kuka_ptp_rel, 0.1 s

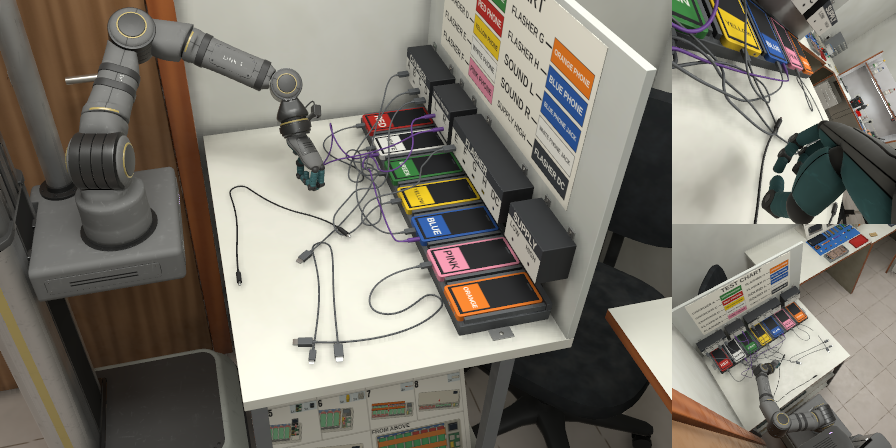R joints -76 56 -74 109 19 55 66, 446 22 855, -16 -6 -99, 34 -94 0, 2, tips 15 24 90, 18 41 94, 5 36 62. Torso joints 487. Base. Camera 254 -1139 1760, 16 74 -65, 97 -22 -1

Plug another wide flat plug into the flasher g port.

PTP_REL {A1 0.08, A2 0.08, A3 0.11, A4 -0.06, A5 0.05, A6 -0.04, A7 0.04}
GRIP(1.0)
